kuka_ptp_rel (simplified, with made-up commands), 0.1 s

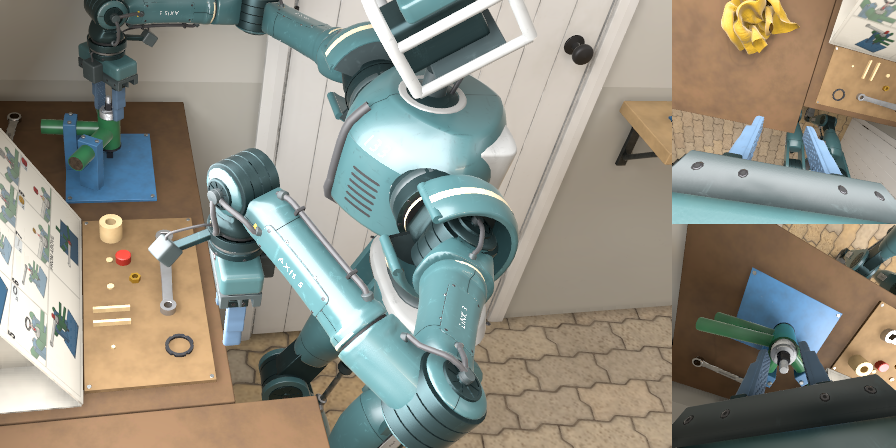R joints 75 64 -69 87 -97 98 163, 483 -409 136, 0 0 -100, -62 78 0, 41. L joints 111 66 -81 118 111 -110 57, 355 280 294, 0 0 -100, 1 -100 0, 56. Torso joints 423. Base. Camera 496 950 1040, -27 -72 -64, -96 22 16

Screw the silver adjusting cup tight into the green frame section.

R: PTP_REL {A1 0.02, A2 0.03, A3 -0.03, A4 0.20, A5 -0.02, A6 -0.01, A7 -12.14}
